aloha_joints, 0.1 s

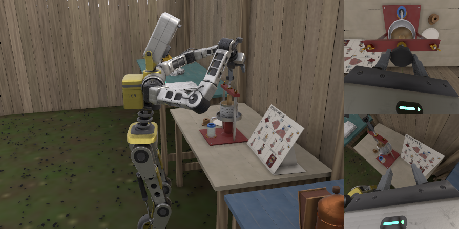R joints 88 47 -36 93 -78 95 -9, 477 -188 584, 38 65 -66, 87 -50 0, 52. L joints 105 45 -88 66 -85 106 -161, 532 331 413, 0 0 -100, 6 100 0, 55. Torso joints 471. Base. Camera 152 -1862 946, 0 94 -33, 100 -1 -3
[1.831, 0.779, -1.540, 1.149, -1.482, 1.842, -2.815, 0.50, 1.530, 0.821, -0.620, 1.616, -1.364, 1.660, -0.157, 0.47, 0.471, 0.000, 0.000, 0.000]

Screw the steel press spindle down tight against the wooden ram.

[1.829, 0.783, -1.537, 1.151, -1.479, 1.840, -2.833, 0.41, 1.530, 0.821, -0.621, 1.616, -1.364, 1.660, -0.156, 0.47, 0.471, 0.000, 0.000, 0.000]
